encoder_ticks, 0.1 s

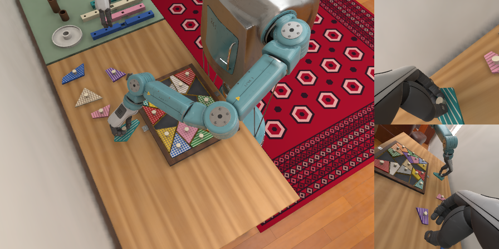R joints 66 78 -55 105 110 -67 -44, 448 -339 182, 0 0 -100, 42 91 0, 25, tips 15 27 124, 21 67 125, 4 66 125. L joints 79 21 -84 88 35 -80 80, 590 85 77, 0 1 -100, -99 -17 0, 8, tips 15 -32 124, 21 -56 126, 4 -53 125. Torso joints 288. Base. Camera 614 622 986, -22 -42 -88, -87 49 -1
2801,2934,1422,3241,3296,1284,1544,25,15,27,124,21,67,125,4,66,125,2943,2291,1088,3049,2451,1138,2954,8,15,-32,124,21,-56,126,4,-53,125,288,0,0,2048

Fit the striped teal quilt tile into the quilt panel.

2804,2935,1424,3243,3296,1282,1546,25,15,27,124,21,67,125,4,67,125,2954,2399,1069,3143,2535,1324,2707,0,16,-37,123,21,-51,124,4,-53,124,286,0,0,2048
